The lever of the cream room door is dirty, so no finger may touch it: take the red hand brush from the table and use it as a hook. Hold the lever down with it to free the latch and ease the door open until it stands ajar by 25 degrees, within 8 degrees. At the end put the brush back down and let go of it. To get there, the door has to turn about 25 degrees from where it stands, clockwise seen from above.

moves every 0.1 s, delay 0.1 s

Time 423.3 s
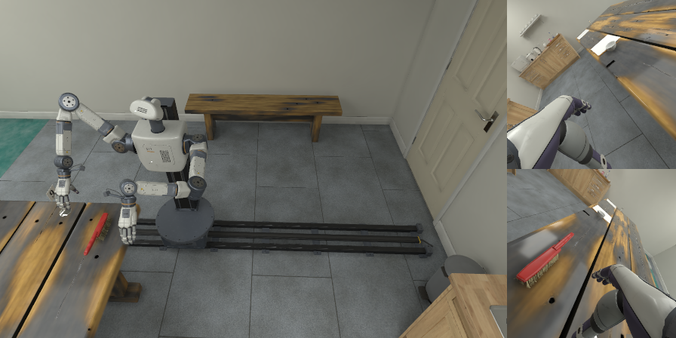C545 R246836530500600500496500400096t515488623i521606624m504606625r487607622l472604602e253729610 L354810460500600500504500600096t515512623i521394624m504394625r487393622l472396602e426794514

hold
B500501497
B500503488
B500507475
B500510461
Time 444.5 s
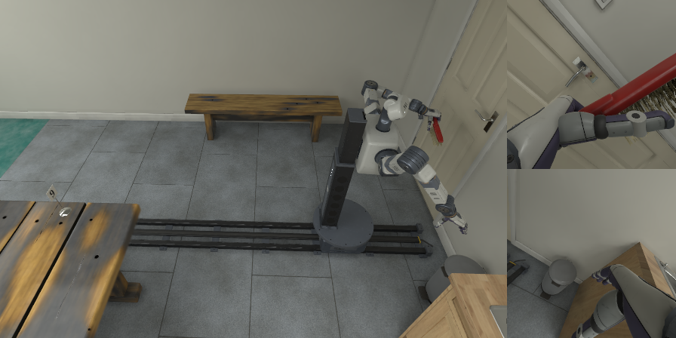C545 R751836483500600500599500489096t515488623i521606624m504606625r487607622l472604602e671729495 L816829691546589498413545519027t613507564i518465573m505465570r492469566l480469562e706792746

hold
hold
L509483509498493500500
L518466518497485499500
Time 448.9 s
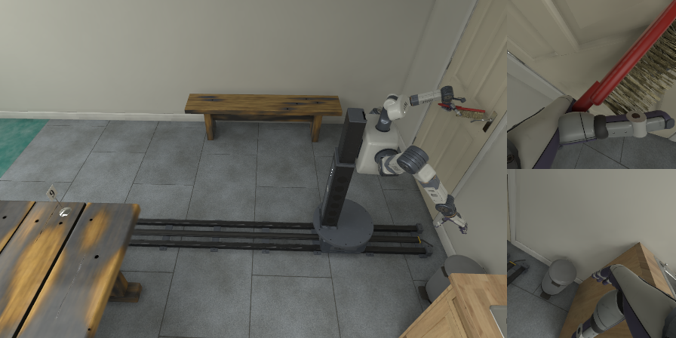C545 R751836483500600500599500489096t515488623i521606624m504606625r487607622l472604602e671729495 L841825713502599487426493433027t613507564i518465572m504464568r494467564l482469563e750812723

L488503503503506502500
L485502504503506502500
L482502505504507502500
L480502507504507502500
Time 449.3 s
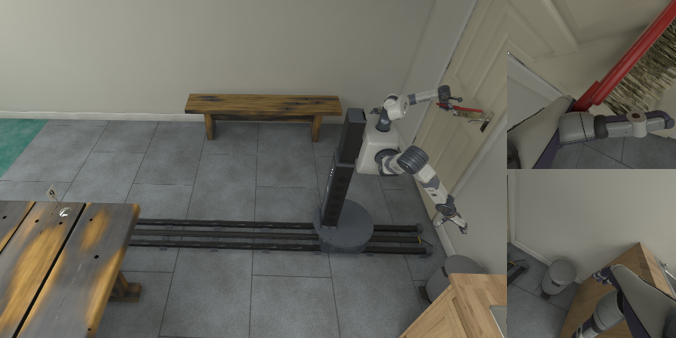C545 R751836483500600500599500489096t515488623i521606624m504606625r487607622l472604602e671729495 L837825714502599487424493435027t613507564i518465572m504464568r494467564l482469563e745812727

L478502508504508502500
L476502510503508502500
L474502512503509502500
L472503514503509502500
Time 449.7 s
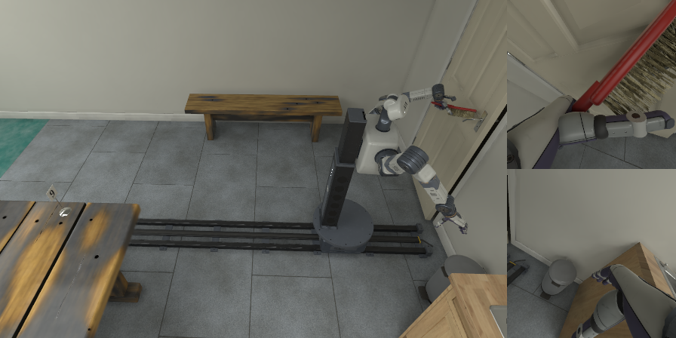C545 R751836483500600500599500489096t515488623i521606624m504606625r487607622l472604602e671729495 L829825718502599487420494440027t613507564i518465572m504464568r494467564l482469563e737811733

L470502515504509502500
L469502516504510502500
L470502516503510502500
L470503517503510502500
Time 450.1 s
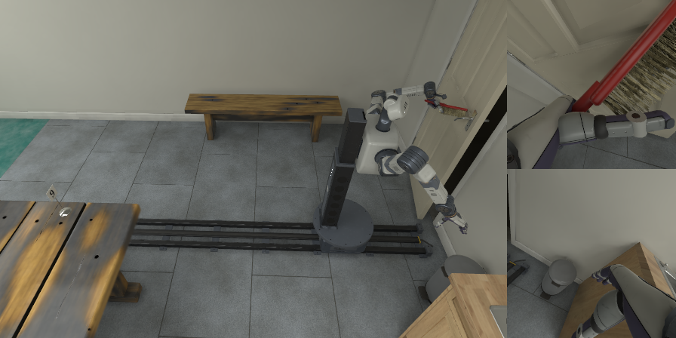C545 R751836483500600500599500489096t515488623i521606624m504606625r487607622l472604602e671729495 L818825724501599487416494447027t613507564i518465572m504464568r494467564l482469563e723806740

L471502517504510502500
L471502518504510502500
L472502519504509502500e460454504
L472503520504509501500
